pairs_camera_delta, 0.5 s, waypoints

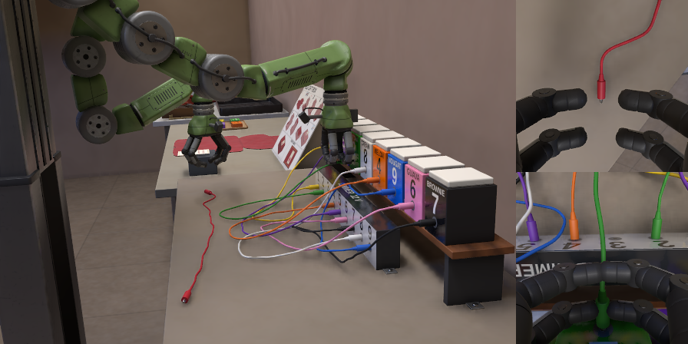R 194 -18 1367, 5 97 24, -12 -24 96, 0, tips 18 -4 130, 18 5 130, -18 11 130, -18 -11 130. L -143 -17 1586, 5 97 24, -84 17 -52, 23, tips 18 20 131, 18 -20 130, -18 -20 131, -18 20 131. Base. Camera 447, -5 -97 -24

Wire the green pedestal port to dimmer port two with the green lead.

R: position x=+13 y=-3 z=+1 rotation rx=+0.0 ry=+0.0 rz=-0.2 thumb thumb_x=+0 thumb_y=+19 thumb_z=-17 index index_x=+0 index_y=-29 index_z=-26 middle middle_x=+0 middle_y=-30 middle_z=-24 ring ring_x=+0 ring_y=+30 ring_z=-25 | L: position x=+0 y=+0 z=+0 grip=-1 thumb thumb_x=+0 thumb_y=+0 thumb_z=+0 index index_x=+0 index_y=+0 index_z=+0 middle middle_x=+0 middle_y=+0 middle_z=+0 ring ring_x=+0 ring_y=+1 ring_z=+0 | base forward=+0 left=+0 turn_left=+0.0
